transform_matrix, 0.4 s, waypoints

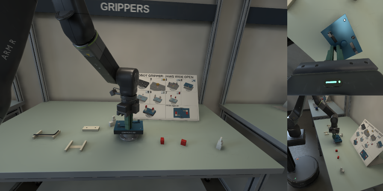R 512 -215 76, -1 0 -100, 91 -42 -1, 9. Base. Camera -1 -278 396, 95 0 -32, 1 -100 4
matrix: 0.418 0.908 -0.007 0.512 0.908 -0.418 0.000 -0.215 -0.003 -0.006 -1.000 0.076; gripper: 0.009
base: 0.000 0.000 0.000

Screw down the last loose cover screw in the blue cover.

matrix: 0.963 0.269 -0.002 0.513 0.269 -0.963 0.004 -0.215 -0.001 -0.005 -1.000 0.076; gripper: 0.000
